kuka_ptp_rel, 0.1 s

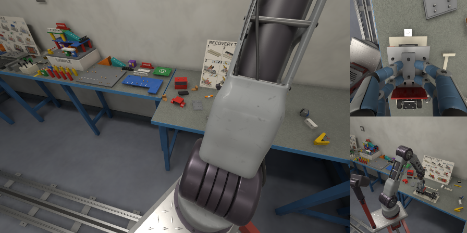R joints 70 30 122 0 28 -10, 433 -431 892, 0 0 -100, 51 -86 0, 21, tips 18 -18 146, 18 19 146, -18 19 146, -18 -19 146. Torso joints 429. Base. Camera 259 134 1400, 48 -48 -73, -71 -70 0

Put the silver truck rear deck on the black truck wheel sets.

PTP_REL {A1 0.00, A2 0.42, A3 0.02, A4 -0.01, A5 -0.44, A6 0.01}
GRIP(6.4)
